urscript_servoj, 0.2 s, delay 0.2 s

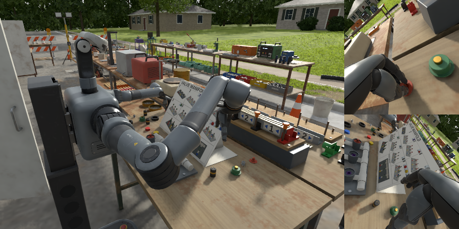R joints -5 90 30 114 118 -80 -27, 462 -364 270, 0 0 -100, 58 81 0, 96, tips 17 -13 122, 29 106 123, 6 107 125, -18 107 121. L joints 45 52 -32 54 52 -53 21, 722 509 23, 0 -1 -100, -96 -27 0, 4, tips 17 -37 124, 24 -58 125, 6 -56 125, -13 -40 65. Torso joints 607. Base. Camera -114 -903 665, 49 78 -39, 85 -53 0
servoj([-0.0835, 1.5691, 0.5198, 1.9937, 2.0619, -1.3973, -0.4743]) # right
rq_move(0) # right
set_thumb([0.017, -0.013, 0.122]) # right
set_index([0.029, 0.106, 0.123]) # right
set_middle([0.006, 0.107, 0.125]) # right
set_ring([-0.018, 0.107, 0.121]) # right
servoj([0.7803, 0.9133, -0.5650, 0.9482, 0.9025, -0.9165, 0.3597]) # left
rq_move(245) # left
set_thumb([0.017, -0.037, 0.124]) # left
set_index([0.024, -0.058, 0.125]) # left
set_middle([0.006, -0.056, 0.125]) # left
set_ring([-0.013, -0.040, 0.065]) # left
set_torso([0.607])
set_base([0.000, 0.000, 0.0000])

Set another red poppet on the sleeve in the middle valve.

servoj([-0.0874, 1.5652, 0.5271, 1.9974, 2.0599, -1.4002, -0.4719]) # right
set_index([0.029, 0.106, 0.124]) # right
servoj([0.7180, 1.0067, -0.5062, 1.1483, 0.9236, -1.0108, 0.3894]) # left
rq_move(255) # left
set_thumb([0.018, -0.044, 0.121]) # left
set_index([0.024, -0.056, 0.124]) # left
set_middle([0.006, -0.053, 0.123]) # left
set_ring([-0.013, -0.040, 0.061]) # left
set_base([0.000, 0.000, 0.0002])
